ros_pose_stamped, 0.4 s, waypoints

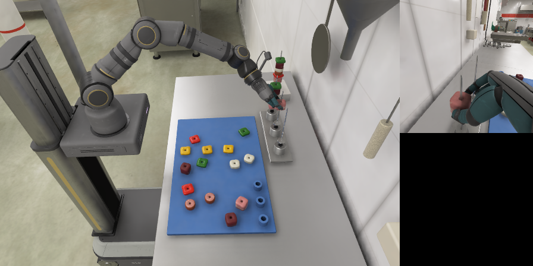R 686 -19 162, 68 0 -73, 0 -100 0, 16, tips 13 20 105, 13 59 105, 6 38 53. Base. Camera 463 -767 794, -6 70 -71, 100 1 -7
pose: {position: {x: 0.6857, y: -0.0190, z: 0.1623}, orientation: {x: 0.931, y: -0.001, z: 0.364, w: 0.001}}
gripper: {position: 0.0158}
thumb: {thumb_x: 0.0129, thumb_y: 0.0197, thumb_z: 0.1046}
index: {index_x: 0.0132, index_y: 0.0587, index_z: 0.1051}
middle: {middle_x: 0.0055, middle_y: 0.0375, middle_z: 0.0526}
base: {forward: 0.0000, left: 0.0000, turn_left: 0.000}

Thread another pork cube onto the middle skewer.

pose: {position: {x: 0.6849, y: -0.0187, z: 0.0947}, orientation: {x: 0.931, y: 0.000, z: 0.365, w: 0.000}}
gripper: {position: 0.0009}
thumb: {thumb_x: 0.0131, thumb_y: 0.0282, thumb_z: 0.1023}
index: {index_x: 0.0140, index_y: 0.0513, index_z: 0.1042}
middle: {middle_x: 0.0055, middle_y: 0.0376, middle_z: 0.0525}
base: {forward: 0.0001, left: 0.0001, turn_left: 0.000}
